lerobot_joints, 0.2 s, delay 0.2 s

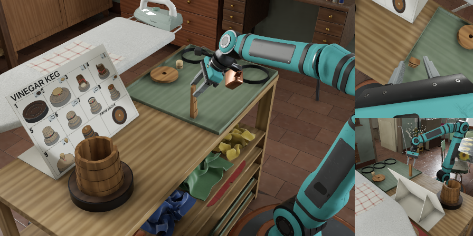R joints 18 -18 124 31 54 99, 550 -60 134, 49 28 -82, 70 -69 19, 48. Camera -172 965 938, 49 -63 -60, -79 -62 0
{"j1.pos": 17.9, "j2.pos": -18.3, "j3.pos": 123.5, "j4.pos": 31.1, "j5.pos": 54.1, "j6.pos": 99.4, "grip.pos": 44}

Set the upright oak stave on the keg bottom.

{"j1.pos": 10.7, "j2.pos": -11.1, "j3.pos": 114.1, "j4.pos": 9.6, "j5.pos": 71.8, "j6.pos": 79.7, "grip.pos": 44}
